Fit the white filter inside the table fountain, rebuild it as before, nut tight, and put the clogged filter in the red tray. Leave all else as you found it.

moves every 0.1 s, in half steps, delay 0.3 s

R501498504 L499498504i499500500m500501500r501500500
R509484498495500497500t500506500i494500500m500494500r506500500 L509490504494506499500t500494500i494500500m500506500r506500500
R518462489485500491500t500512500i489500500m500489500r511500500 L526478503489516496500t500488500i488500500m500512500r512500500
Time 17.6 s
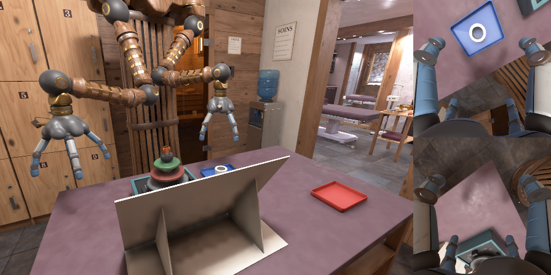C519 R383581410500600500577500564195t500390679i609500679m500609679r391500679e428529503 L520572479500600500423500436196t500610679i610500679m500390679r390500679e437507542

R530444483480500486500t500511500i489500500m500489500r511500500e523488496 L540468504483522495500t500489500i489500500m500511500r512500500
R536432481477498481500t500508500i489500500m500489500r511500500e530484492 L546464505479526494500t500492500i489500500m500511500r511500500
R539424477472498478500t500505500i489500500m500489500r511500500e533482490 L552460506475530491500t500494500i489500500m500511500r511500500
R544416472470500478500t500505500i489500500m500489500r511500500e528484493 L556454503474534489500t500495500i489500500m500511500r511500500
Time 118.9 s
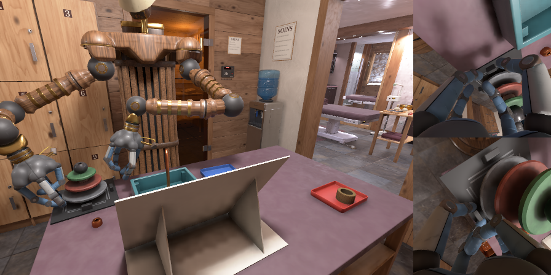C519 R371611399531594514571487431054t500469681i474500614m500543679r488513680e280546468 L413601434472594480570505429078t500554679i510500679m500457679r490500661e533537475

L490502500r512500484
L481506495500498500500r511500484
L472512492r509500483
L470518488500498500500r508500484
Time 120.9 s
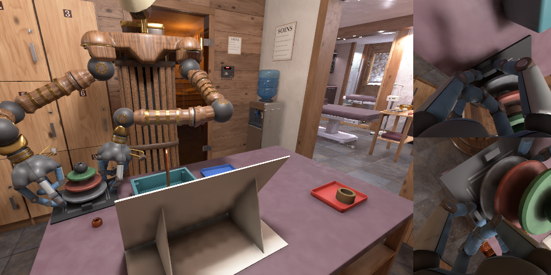C519 R371611399531594514571487431054t500469681i474500614m500543679r488512680e280546468 L402612427473594479571505430070t500547683i510500679m500457679r526500614e521542471

Li499516500
Li499516500
Li500516500
hold
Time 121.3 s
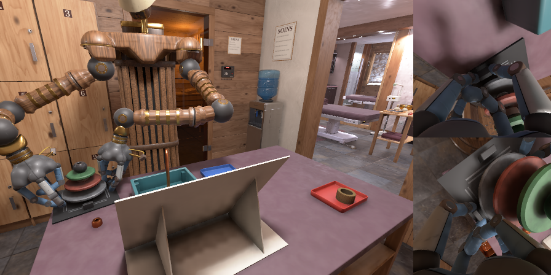C519 R371611399531594514571487431054t500469681i474500614m500543679r489513679e280546468 L402612427473594479571505430057t500534681i509489678m500457679r526500614e521542471

hold
R506498501504496501500 L497498505500496500500
R508496501509492505500 L497498505500492500500
R508496499509492505500 L496498503500492502500
R508496499507492503500 L496496503500492502500e493500497
R505494503500494498500 L500496502503492504500
R501490506491494495500 L502492500507494507500
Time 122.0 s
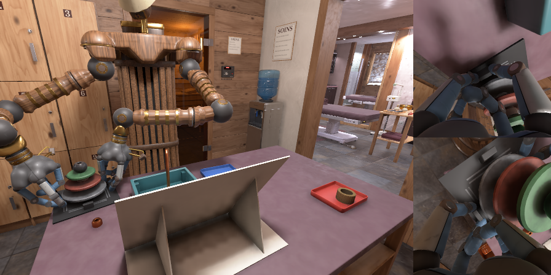C519 R371611399528594519574491433054t500469681i474500614m500543679r489513679e282544464 L402612427474594479574505433057t500533681i510489678m500457679r526500614e520543471

R497482509489494494500 L504484499509496509500
R497472507493496495500 L504474501507496507500
R499468504495498497500 L504468501
R498470502 L505472503
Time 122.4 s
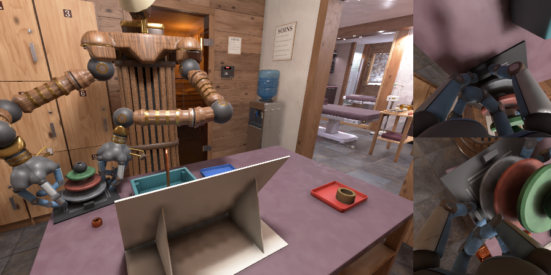C519 R371611399527594521577492437054t500469681i474500614m500543679r489513679e282544463 L402612427473594479577508437056t500532681i511489679m500458679r526500614e521544472

R498480502e500486490 L503480504500500500500
R500488500e502488488 L503484504
Re504494489
hold
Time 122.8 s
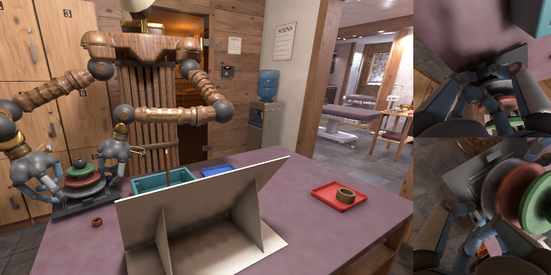C519 R371607399530594517578486439054t500469681i474500614m500543679r487512680e280544466 L402607427470594483578514440055t500532681i514488680m500458679r526500614e522543472

R498490502
R498482502 L505484505
R498470502 L505470503500502498500
R498450502500502502500 L504452501500504498500
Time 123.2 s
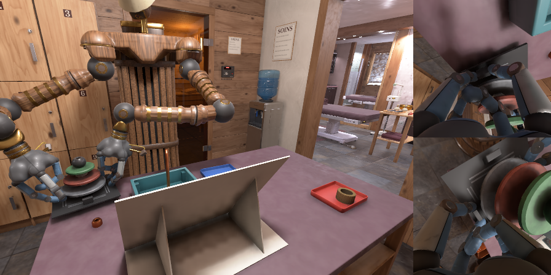C519 R371606399530594517578486439054t500469681i474500614m500543679r487512680e280542465 L402606426470594483579515440055t500532681i515488680m500458679r526500614e522542472

R496432503500504502500 L504434501500506500500e502464486
R499412504500506502500 L508414501500506500500e506454483
R501398506500506500500 L510400500500506500500e505444481
R509392505500506500500 L518392499500508500500e509438482
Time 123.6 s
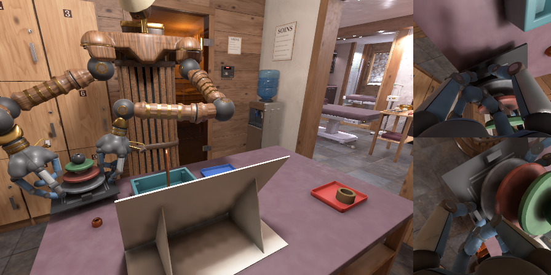C519 R371601399530594517578486439054t500469681i474500614m500543679r487512680e279540465 L403601426470594484578514439055t500532681i515488680m500458679r526500614e523540471

R517390504502506502500e501444467 L526390498502508500500e514442488
R531392501502506502500e510444458 L540396498502508500500e521444495
R544398499500506502500e519446453 L554402496500508500500e533450503
R562410499500504500500e530450445 L570414493500506500500e545458514
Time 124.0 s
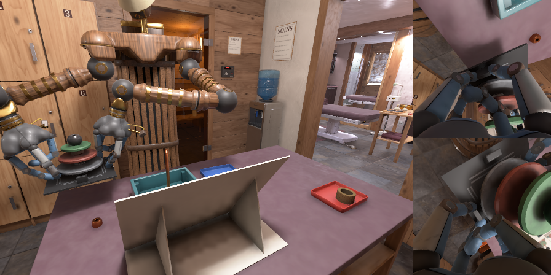C519 R371582400531594515575486435054t500469681i474500614m500543679r487512680e277532462 L404581425469594485575515435055t500532681i515488680m500458679r526500614e525528468

R577422499502504500500e541454437 L584426493502504500500e552466522
R589438497e553462433 L596442496502504498500e557476530
R596452496500502500500e563470432 L602456495500504498500e563484539
R600466495e569476433 L606470494e561494545
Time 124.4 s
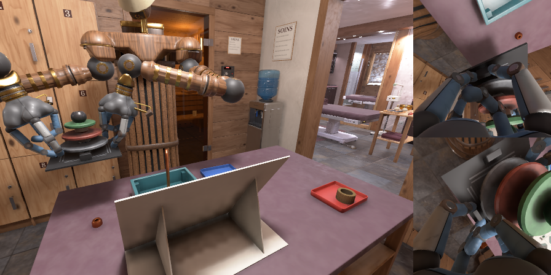C519 R381561400531594514572487431054t500469681i474500614m500543679r487512680e280520453 L415561424468594487572515432055t500532681i514488680m500458679r526500614e533518469

R602476495e573480434 L606480494e560500550
R604484494e580484437 L607490496e558502552
R606490494e584488441 L609494496e555504554
R606492492e587488446 L609494496e550504553
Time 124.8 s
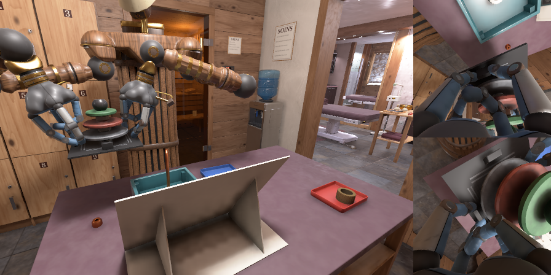C519 R402552399531594515570488430054t500469681i474500614m500543679r487512680e293513439 L437552422467594488570515430055t500532681i514488680m500458679r526500614e547515478

R606492492e590488450 L609494496e547506554
R602490495e590488454 L607494496e540504551
R596490496e587488461 L601494497e535502547
R582492496e578490470 L585496497e525500535
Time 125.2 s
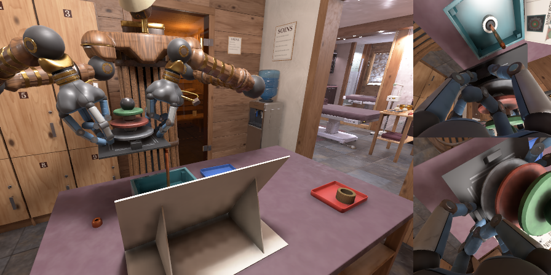C519 R425551397531594515570488430054t500469681i474500614m500543679r487512680e310510426 L460551420467594488570516430055t500532681i514488680m500458679r526500614e560516491

R564496496e563494478 L566498498e518500526
R536502497e541502488 L540504500e511504517
R514508500e519508495 L516510502e503506506
R500504500e508506499 L503506504e497500496
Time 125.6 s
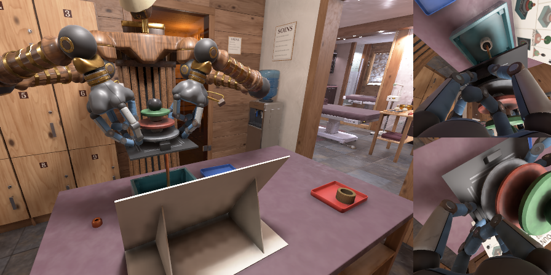C519 R447551395531594515570488430054t500469681i474500614m500543679r487512680e328508418 L482551418467594488570516430055t500532681i514488680m500458679r526500614e568518502

R496496501e506502499 Le497496494
Re504498499
hold
R498494500 L501496504
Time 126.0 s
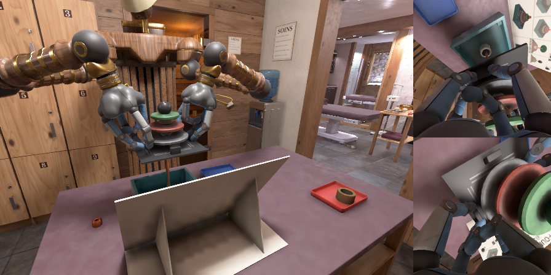C519 R453554395531594515570488430054t500469681i474500614m500543679r487512680e333509416 L487554418467594488570516430055t500532681i515488680m500458679r526500614e570519505

R494500501 L498502502
R492506501498500502500 L496510503498500500500
R494514501 L497516505
R496518501 L499522504
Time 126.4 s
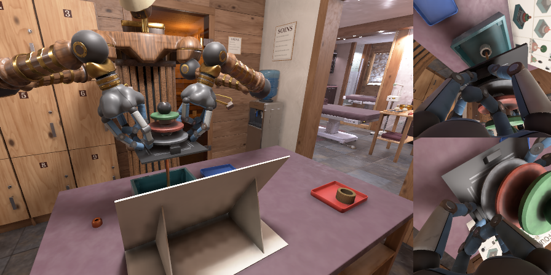C519 R453554395532594515570487430054t500469681i474500614m500543679r487512680e333509416 L487554418467594488570516430055t500532681i514488680m500458679r526500614e570519506

R496526501 L499528504
R496534501e502520502 L499534504
R496542501e502522502 L499544504
R496548501e503526504 L500550502e495528505
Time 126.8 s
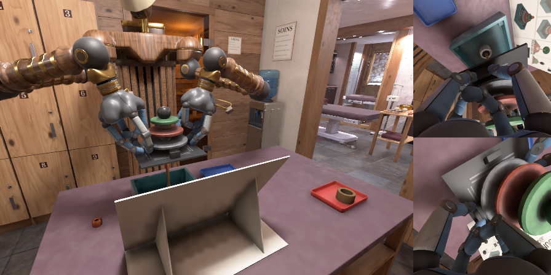C519 R452558395531594514570487430054t500469681i474500614m500543679r487512680e332511417 L487559418467594488570516430055t500532681i515488680m500458679r526500614e570522507

R496552501e505530505 L500554502e495526507
R498552500e505530505 L501554504e493528507
R496552501e505530505 L499556504e493530507
R496552501e505530505 L501554504e493528505
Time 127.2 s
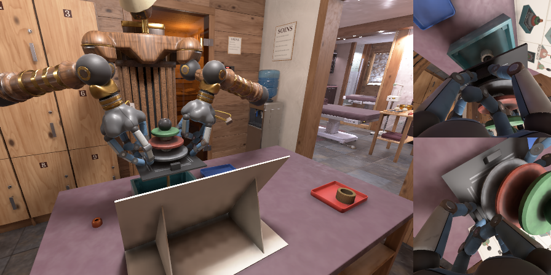C519 R452569395531594514570487430054t500469681i474500614m500543679r487512680e331517418 L487569418467594488570516430055t500532681i515488680m500458679r526500614e569529508

R496550501e507526505 L499550504e490528503
R496544501e507524505 L500544502e490524503
R496530501e507518503 L499532504e492518501
R498518500e506510501 L499520504e496510499
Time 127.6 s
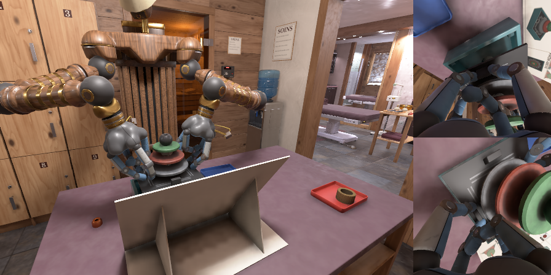C519 R452582395531594514570487430054t500469681i474500614m500543679r487512680e331524420 L487583418467593488570516430055t500532681i515488680m500458679r526500614e568536511

Re506502499 L499506504e497502496
R496496501
hold
hold
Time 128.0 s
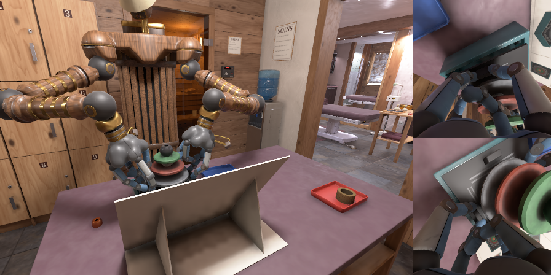C519 R452591395531594514570487430054t500469681i474500614m500543679r487512680e331529421 L487591418467594488570516430055t500532681i515488681m500458679r526500614e567540513

R498498498 L500500502
R498504498 L500506502
R496510499 L500512502
R496512499 L500512502
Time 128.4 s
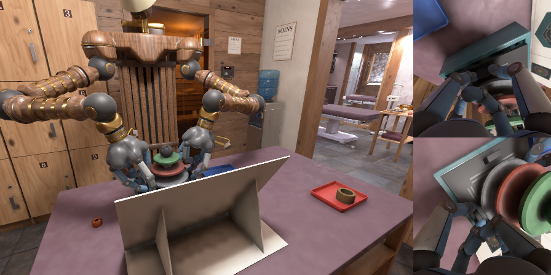C519 R452592395531594514570487430054t500469681i474500614m500543679r487512680e331529421 L487592418467594488570516430055t500532681i515488680m500458679r526500614e567540513

R498510500 L501512504
R498506500 L501510504
R496502501
hold
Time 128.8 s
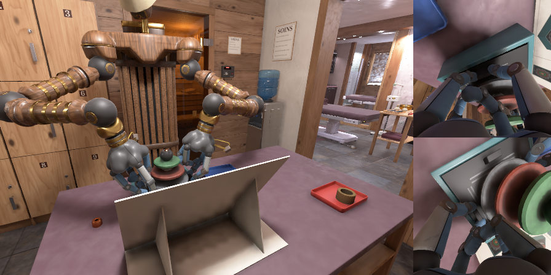C519 R452596395531594514570487430054t500469681i474500614m500543679r487512680e332531421 L487595417467593488570516430055t500531681i515488680m500458679r526500614e567542513

L498498502
hold
Lt500502498i494516498
Lt500513496i490516496
L500498502t500513496i486516494
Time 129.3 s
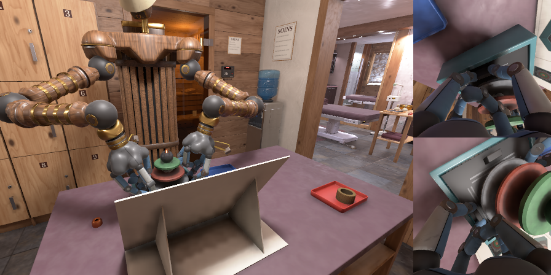C519 R452597395531594514570487430054t500469681i474500614m500543679r487513680e332532422 L487597417467594487570515430054t500531681i514488680m500458679r526500614e566543514

Lt500513495i484515491
L502502498t500521500i483515490
L501502496t500515503i483515490
Lt500507504i484515490
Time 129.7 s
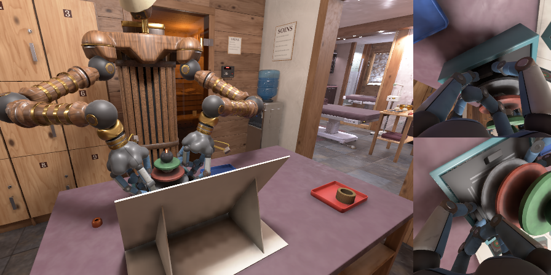C519 R452597395531594514570487430054t500469681i474500614m500543679r487513680e332532422 L486597418467594488570516430067t500544677i511492680m500458679r526500614e566543514

L503496493t500507506i485515490
Lt500509506i486515491
Lt500511505i487515491
Lt500512503i487515491
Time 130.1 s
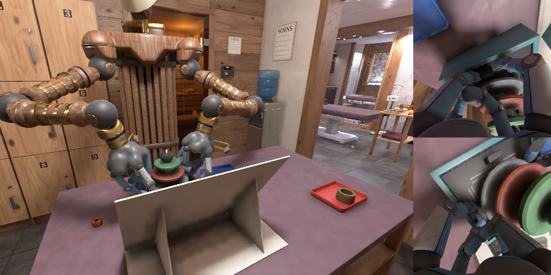C519 R452597395531594514570487430054t500469681i474500614m500543679r487513680e332532422 L486597419467594488570515430078t500555678i510493679m500458679r526500614e566543514

Lt500514501i487515492
L505504493502500502500t500514498i487515491
L505504493
Rt500497498r505484497
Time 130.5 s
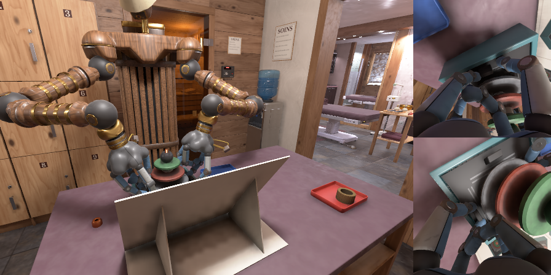C519 R452597395531594514570487430054t500469681i474500614m500543679r487513680e332532422 L486596419468594487570514430079t500556682i511494679m500458679r526500614e566543514

Rt500487496r508484495
Rt500487496r510484494
R496496503t500487495r513485492
R497502505t500480501r514485492
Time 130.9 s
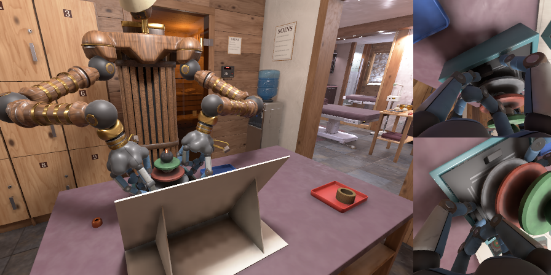C519 R452597394531594514570487430057t500466680i474500614m500543679r487511680e332532422 L486596419468594488570515430087t500564679i511494679m500458679r526500614e566543513

Rt500485503r515485491
Rt500493504r515485492 Lt500493501i499508500
R497498509t500499503r515485493 Lt500486501i498514500
Rt500499503r514485494 Lt500481500i496516500
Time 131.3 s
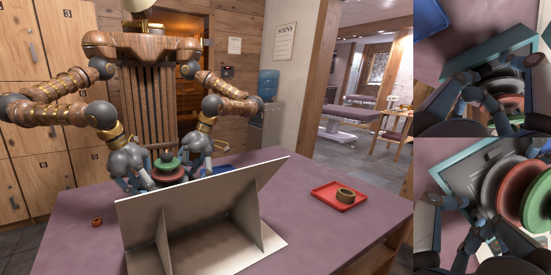C519 R452597394531594513570487430079t500444677i474500614m500543679r490508678e333532422 L486596419468594488570515430087t500564679i511494679m500458679r526500614e566543514

Rt500500503r513485493 Lt500484498i493516498
L501506496t500501500i492516497
Rt500500501r510485493 Lt500511501i491515495
Rt500500498r507485494 Lt500513501i491515494
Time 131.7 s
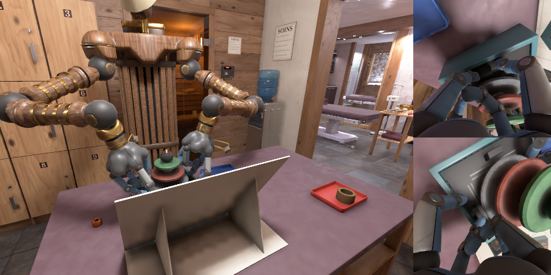C519 R452597393531594514570488430080t500443680i474500614m500543679r491508680e333532421 L487596418467594488570516430070t500547680i512492680m500458679r526500614e566543513

R499504508 L499504496498500498500t500513500i494515495
R504502499504504501500e513494494 L494504503493502495500t500516500i495515496
R509496491510506502500t500499500r501486500 L492500511489504494500t500517500i495515495
R508482489511506504500r501484500 L492490517487506494500i495515495
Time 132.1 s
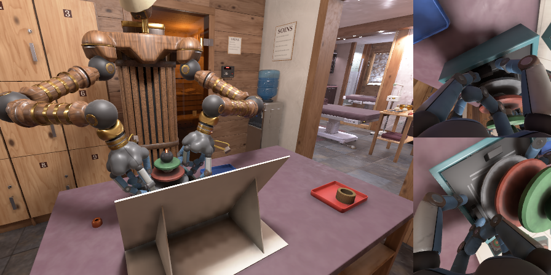C519 R452597393530594514571488430080t500443680i474500614m500543679r490508679e333531421 L487596419467594488570516430076t500553679i510492679m500458679r526500614e566543514

R500468486507504503500r501484500 L497476521489504494500t500498501i495515497
R475452480502502502500t500499500r503488499 L516456526493502497500t500491501i496513499e521476519
R443444472498498502500r503497499 L539444530498500500500t500491501i497507501
R416456466489482508500t500501500r501508500e464458499 L559436540505488503500t500493500i502494503
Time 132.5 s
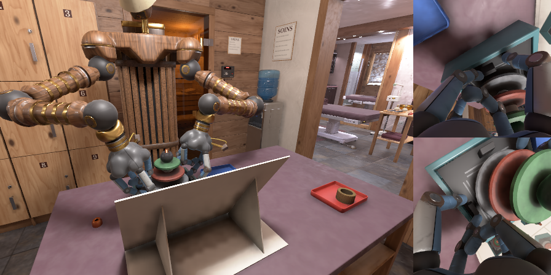C519 R454595391529594519568494427080t500442680i474500614m500543679r489496680e337530420 L485595421471594482568507427093t500570679i508503676m500458679r526500614e568543516

R397478463478466515500t500502500r499511500e458454502 L572428546511472506500t500495499i504489502
R390498466471450525500t500503499r499509500e464450501 L574420547518452511500t500496499i503490501
R391518472470440529500e468454503 L568414546522436515500t500497499
R418544480478452526500r499502500e484478502 L565410545524428515500
